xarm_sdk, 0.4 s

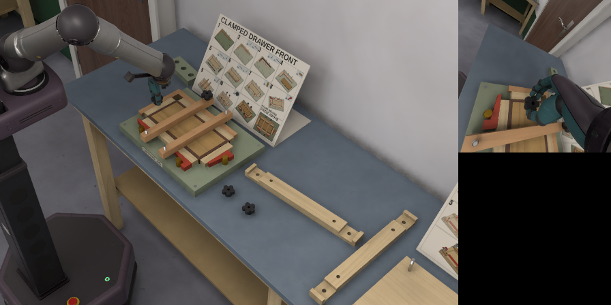R 413 -170 132, 0 0 -100, 45 89 0, 29, tips 14 25 124, 24 69 125, 6 68 125, -10 42 56, -22 42 51. Base. Camera -448 -1492 1440, 47 53 -71, 74 -67 0
arm.set_servo_cartesian([412.6, -170.2, 132.3, 180.0, 0.1, 153.4])
arm.set_gripper_position(255)
arm.move_thumb(14.4, 24.6, 124.4)
arm.move_index(23.7, 68.6, 124.9)
arm.move_middle(6.4, 68.4, 124.9)
arm.move_ring(-10.4, 42.3, 56.0)
arm.move_little(-21.9, 41.9, 51.1)
base.move(0.0, 0.0, 0.0)

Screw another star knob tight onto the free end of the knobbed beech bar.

arm.set_servo_cartesian([325.3, -224.9, 132.7, 180.1, -0.2, 159.1])
arm.set_gripper_position(127)
arm.move_thumb(15.7, 38.7, 121.3)
arm.move_index(22.6, 62.5, 123.4)
arm.move_middle(6.4, 61.6, 122.8)
arm.move_ring(-10.6, 42.5, 55.7)
arm.move_little(-21.3, 41.0, 51.9)
